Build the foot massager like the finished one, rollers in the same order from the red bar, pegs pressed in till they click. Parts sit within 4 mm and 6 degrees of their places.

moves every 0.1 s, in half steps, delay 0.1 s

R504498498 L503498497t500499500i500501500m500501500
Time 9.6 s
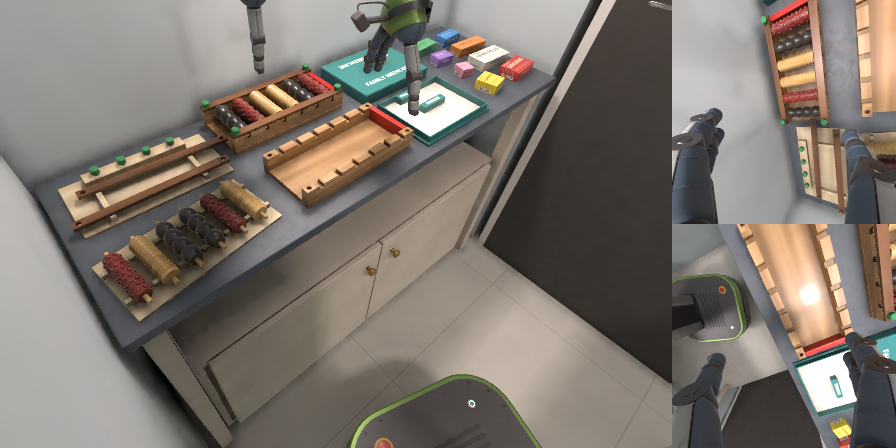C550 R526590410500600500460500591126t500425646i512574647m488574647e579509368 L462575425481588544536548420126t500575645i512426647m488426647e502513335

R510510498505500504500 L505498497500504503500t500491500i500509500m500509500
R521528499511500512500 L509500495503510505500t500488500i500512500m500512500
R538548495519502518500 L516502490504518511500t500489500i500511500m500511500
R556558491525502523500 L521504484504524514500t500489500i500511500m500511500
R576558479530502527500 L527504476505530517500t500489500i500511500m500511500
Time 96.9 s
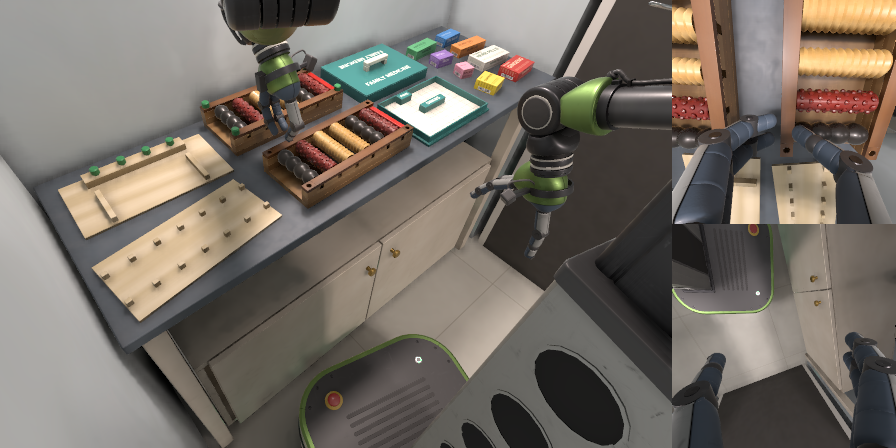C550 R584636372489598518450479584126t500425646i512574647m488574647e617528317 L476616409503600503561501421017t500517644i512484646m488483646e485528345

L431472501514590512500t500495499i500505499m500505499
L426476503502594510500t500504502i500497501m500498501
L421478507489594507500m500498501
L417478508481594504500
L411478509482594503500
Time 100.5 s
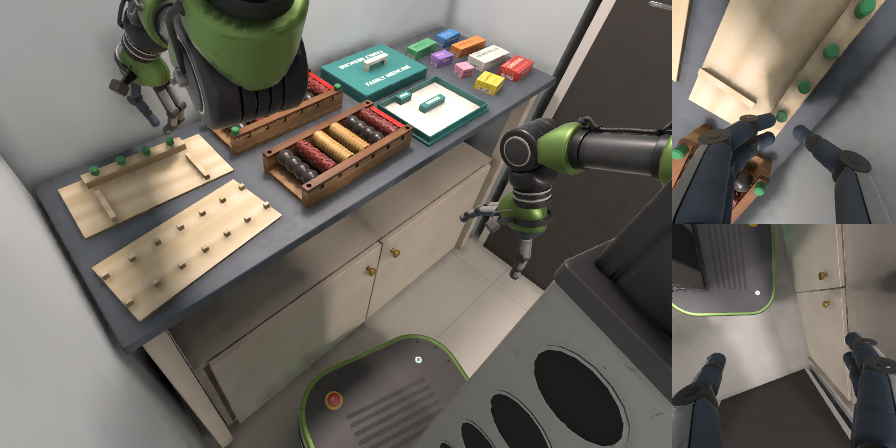C550 R584655372489598518450479584126t500425646i512574647m488574647e617546317 L416619414500600500406500533018t500518646i512483646m488483647e477547336

hold
hold
L501514496
L501524496
L501530496500498500500
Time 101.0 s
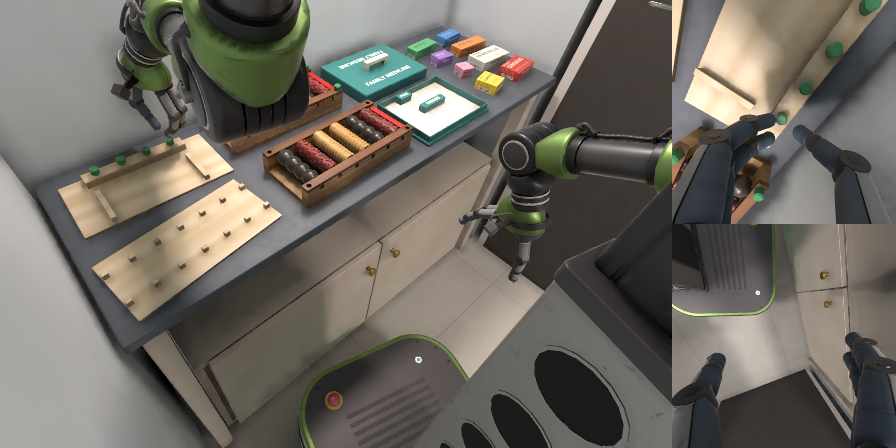C550 R584656372489598518450479584126t500425646i512574647m488574647e617548316 L416621414500600500406500533018t500518646i512483646m488483647e477550336

L500528497
L500526497
L503524497
hold
L501508498
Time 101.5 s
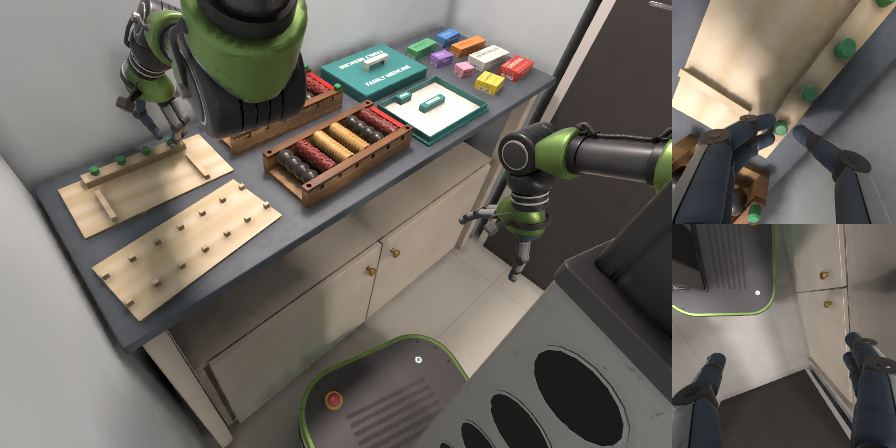C550 R584656372489598518450479584126t500425646i512574647m488574647e617548316 L416627414500600500405500532018t500518646i512483646m488483647e477549337

hold
Lt500495500i500504500m500504500
Lm500505500
Lt500494500i500505500m500505500
Lt500494500i500505500m500506500
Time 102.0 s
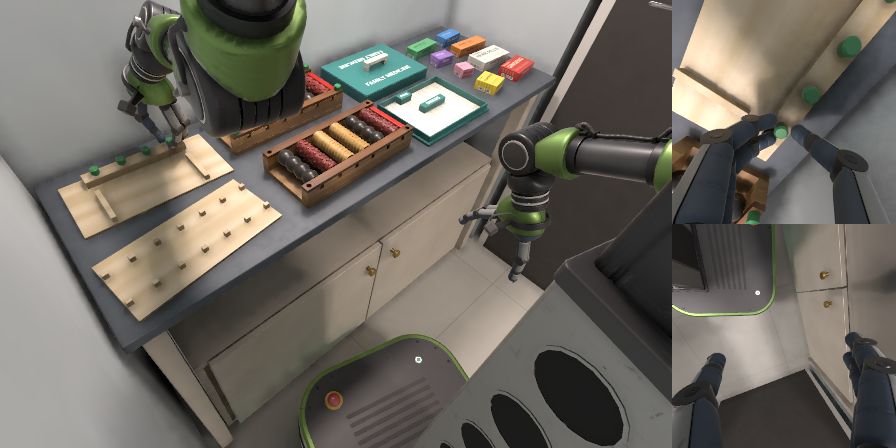C550 R584656372489598518450479584126t500425646i512574647m488574647e617548316 L416628414500600500405500532013t500515646i512485646m488486647e477549337

Lt500494500i500505500m500506500
Lt500498499i500501499m500501499
Lt500494497i500504498m500504498
Lt500489494i500508496m500508496
Lt500487494i500510496m500510496
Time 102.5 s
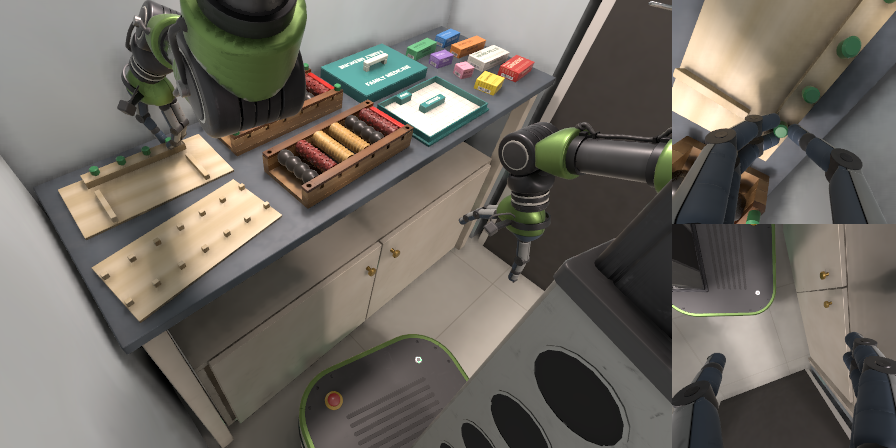C550 R584656372489598518450479584126t500425646i512574647m488574647e617548317 L416628414500600500405500532007t500512646i512487647m488489647e477549337

Li500510496
Li500511496m500510496
hold
hold
L501482498
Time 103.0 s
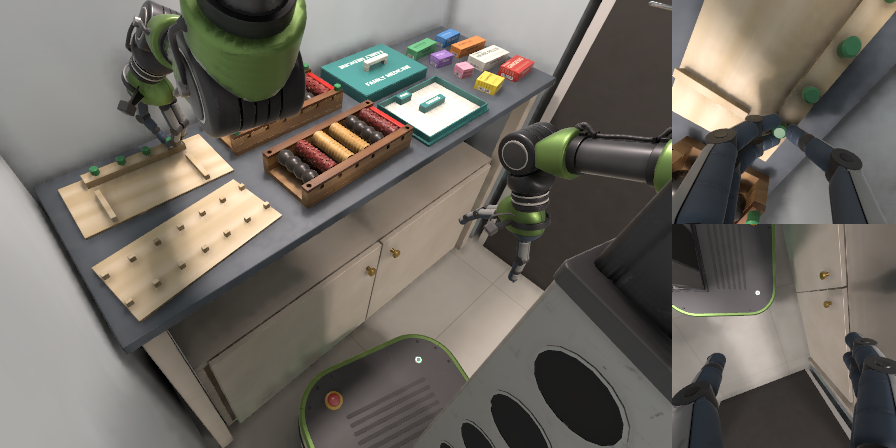C550 R584656372489598518450479584126t500425646i512574647m488574647e617548317 L416628414500600500405500532004t500510645i512488646m488489647e477549337

L501464498
L501440498
L506424500
L529414509
L560414519
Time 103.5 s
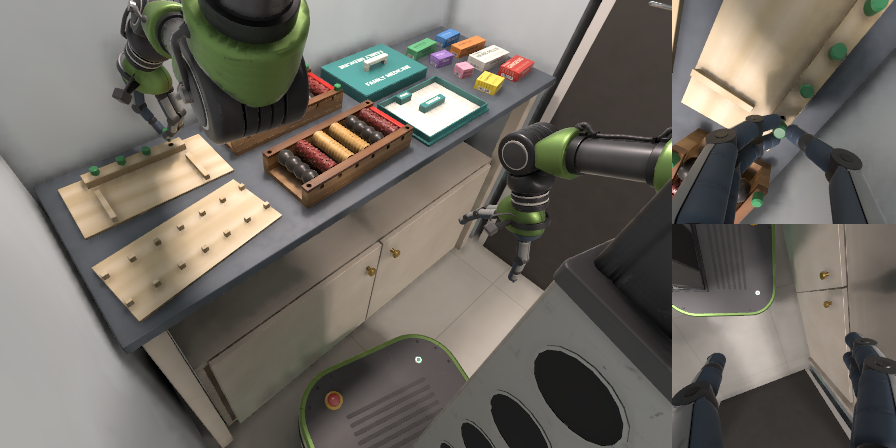C550 R584656372489598518450479584126t500425646i512574647m488574647e617548317 L416620414500600500405500532004t500510645i512488646m488489647e478550335

L596438532
R501500498 L621466540
L634486546
L641496547
L641498547
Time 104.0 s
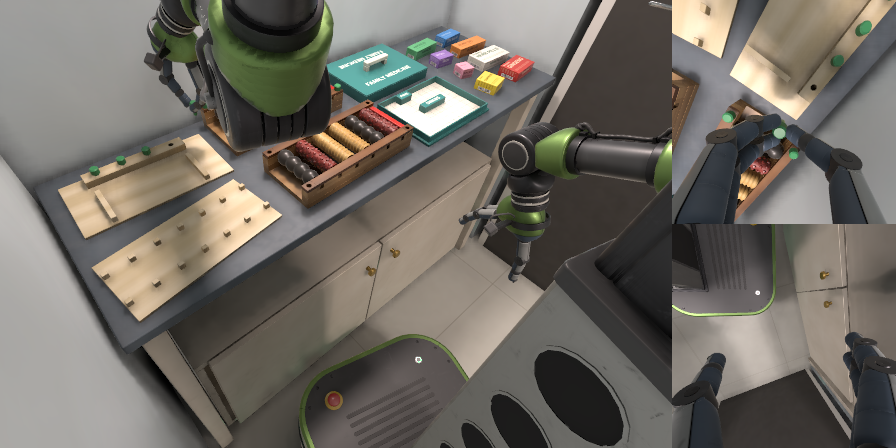C550 R584656372489598518450479584126t500425646i512574647m488574647e617548317 L434609420500600500405500532004t500510645i512488646m488489647e484551335

L643500548
L641500547
L641500547
L643498548
L643498548
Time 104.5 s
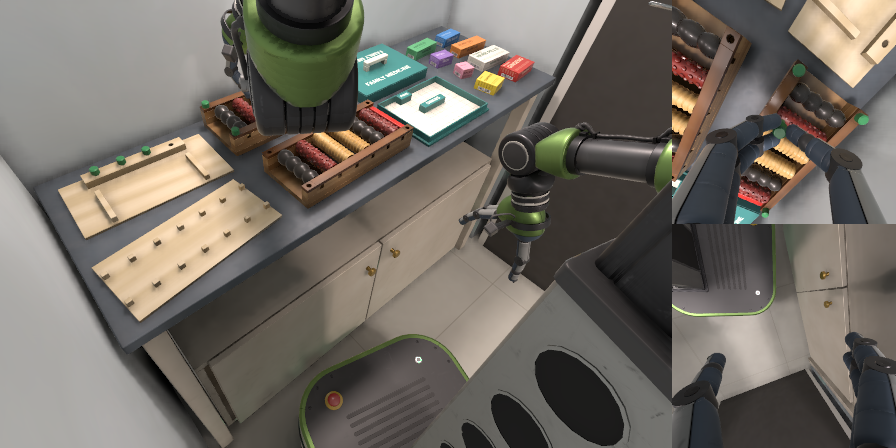C550 R584656372489598518450479584126t500425646i512574647m488574647e617548317 L463609430499600500405500532004t500510645i512488646m488489647e492551339

L643498548t500490495m500511495
L640498548
L640498548
L641498547
L640498545
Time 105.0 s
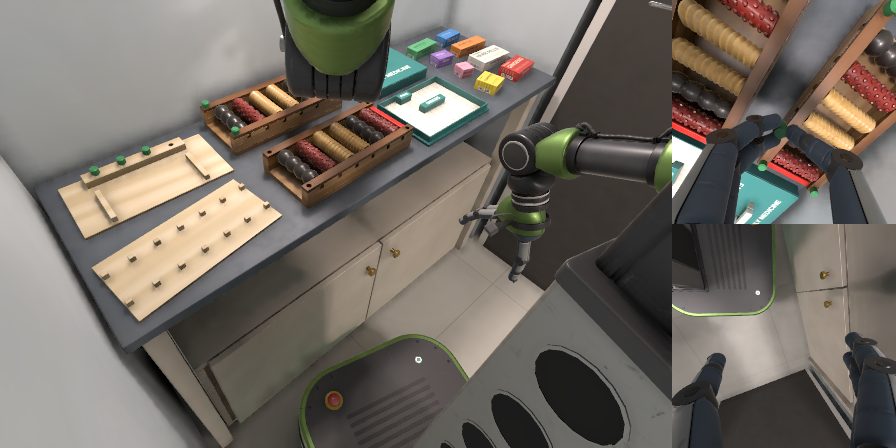C550 R584656372489598518450479584126t500425646i512574647m488574647e617548317 L492609441499600500405500532004t500510644i512489646m488490646e501546349

L636498544
L615502537
L592506528
L558516518
L532522509
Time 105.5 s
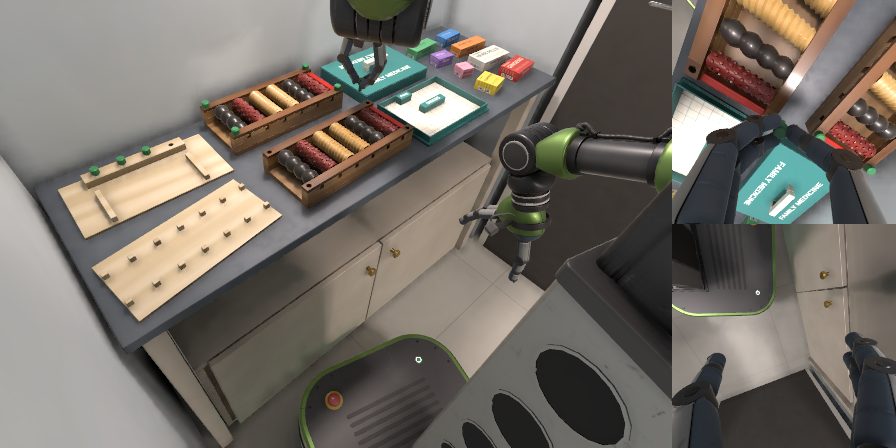C550 R584656372489598518450479584126t500425646i512574647m488574647e617548317 L517610449499600500405500532004t500510644i512489646m488490646e512536362

L513518503
hold
hold
L500500497
hold
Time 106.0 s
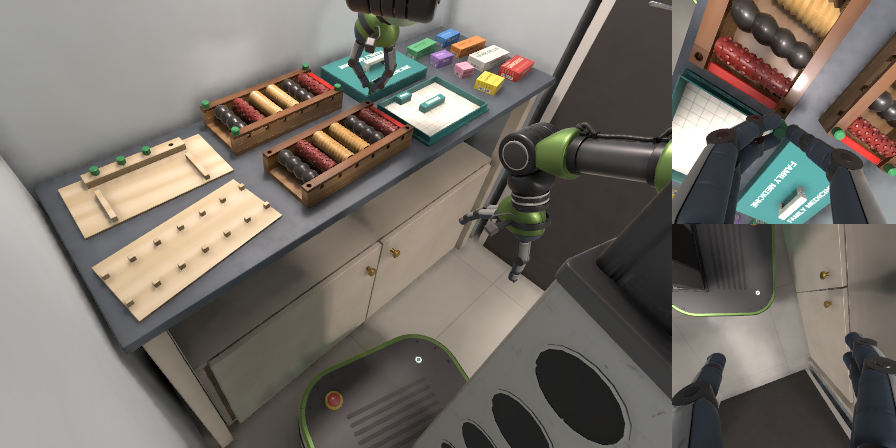C550 R584656372489598518450479584126t500425646i512574647m488574647e617548317 L522613451500600500405500532004t500510644i512489646m488490646e515532366

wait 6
L497502495
L495506490
L493510486500502500500
L493512486
L495512488t500490497i500510496
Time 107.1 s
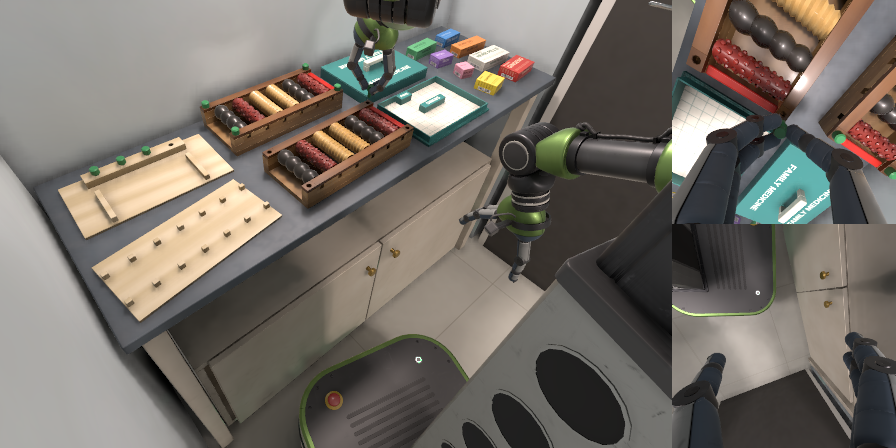C550 R584656372489598518450479584126t500425646i512574647m488574647e617548317 L521614450500600500406500533004t500510644i512489646m488490646e515533365

L496512492
L497512495
L498510496
L500506497
hold
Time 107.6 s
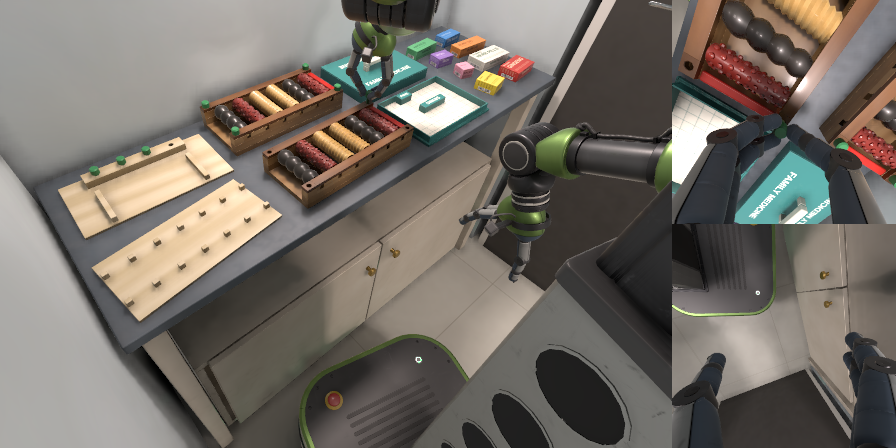C550 R584656372489598518450479584126t500425646i512574647m488574647e617548316 L520617449500600500406500533004t500511645i512489646m488490646e514534364

L500500497
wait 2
L498504499
L498508499
L498512499
L500514497
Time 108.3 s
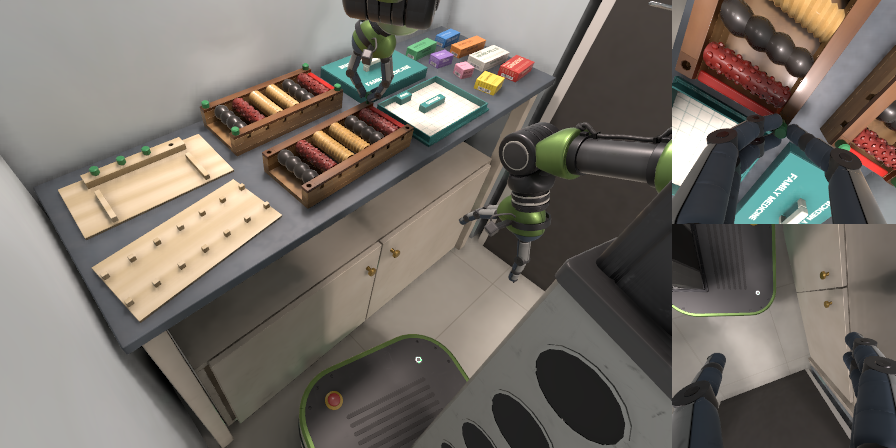C550 R584656372489598518450479584126t500425646i512574647m488574647e617548317 L521618449500600500406500533003t500511645i512489646m488491646e514533365

Lt500489495m500508497
hold
hold
hold
hold
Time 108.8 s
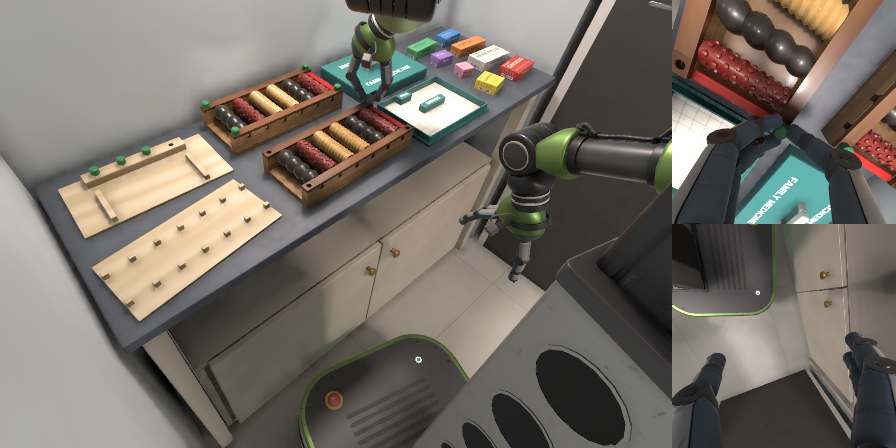C550 R584656372489598518450479584126t500425646i512574647m488574647e617548317 L521620449500600500406500533003t500510645i512490646m488491646e515532366

L498504496
L498506496t500492496i500507497m500506497
Lt500497499i500502499m500502499
Lt500501500i500499500m500499500
Lt500502500i500498500m500498500
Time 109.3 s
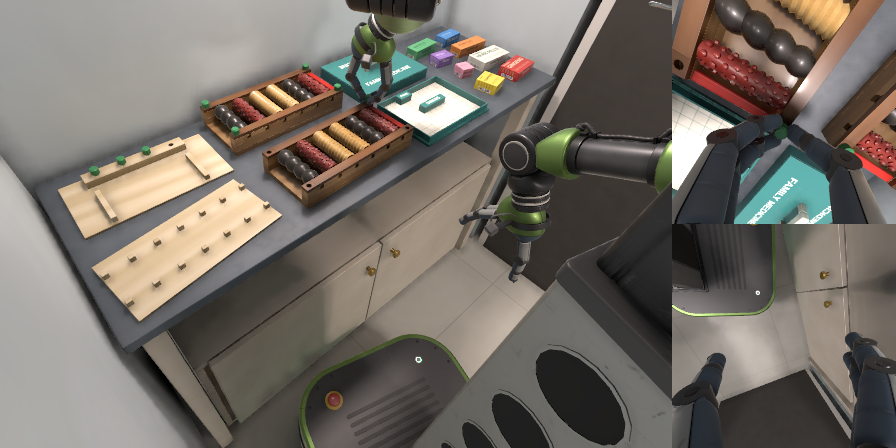C550 R584656372489598518450479584126t500425646i512574647m488574647e617548317 L521620449500600500406500533004t500511645i512489646m488490645e515532366

Lt500503500i500497500m500497500
L500502497m500497500
Li500498500
hold
L500496497t500505500i500495500m500495501
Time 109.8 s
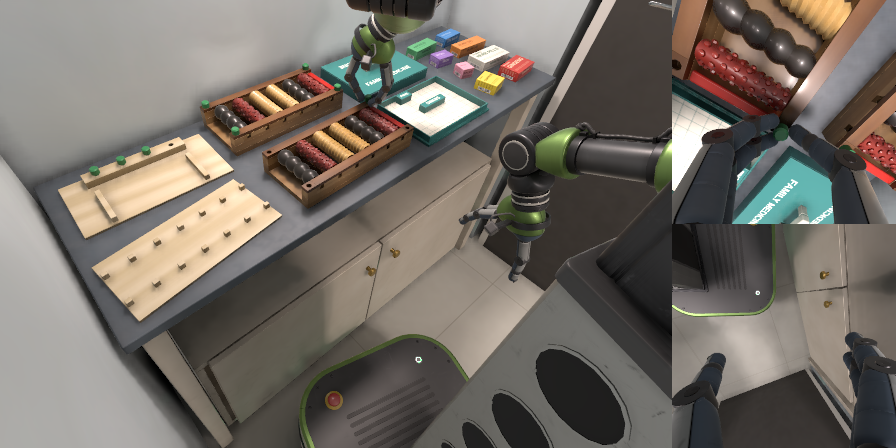C550 R584656372489598518450479584126t500425646i512574647m488574647e617548317 L521621449500600500406500533011t500514645i512486646m488487646e515532366

L500484497t500514500i500487501m500484501
L500470497t500515500i500487501
L503462497
L508462494i500495500
L516474490
